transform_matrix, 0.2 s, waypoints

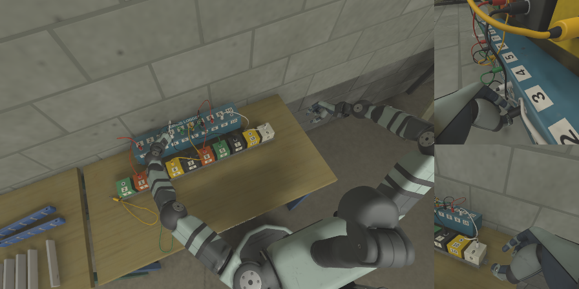R 503 -306 1070, 7 57 -82, 99 -13 0, 16, tips 12 19 104, 13 59 105, 5 36 62, -8 34 56. L 763 334 940, 75 26 -62, -34 94 -2, 0, tips 1 -34 103, 13 -46 106, 6 -37 58, -8 -34 52. Base. Camera 124 234 1915, 45 -13 -89, -39 -92 -6
right matrix: 0.111 0.991 0.073 0.503 0.810 -0.133 0.570 -0.306 0.575 -0.004 -0.818 1.070; gripper: 0.016; thumb: 0.012 0.019 0.104; index: 0.013 0.059 0.105; middle: 0.005 0.036 0.062; ring: -0.008 0.034 0.056
left matrix: -0.574 -0.340 0.745 0.763 -0.224 0.940 0.256 0.334 -0.788 -0.020 -0.616 0.940; gripper: 0.000; thumb: 0.001 -0.034 0.103; index: 0.013 -0.046 0.106; middle: 0.006 -0.037 0.058; ring: -0.008 -0.034 0.052
base: 0.000 0.000 0.000

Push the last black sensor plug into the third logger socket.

right matrix: 0.113 0.991 0.070 0.506 0.811 -0.133 0.570 -0.305 0.574 -0.007 -0.819 1.069
left matrix: -0.607 -0.334 0.721 0.757 -0.219 0.942 0.253 0.331 -0.764 -0.004 -0.645 0.908; thumb: 0.015 -0.055 0.095; index: 0.018 -0.022 0.095; middle: 0.006 -0.037 0.057; ring: -0.008 -0.034 0.051
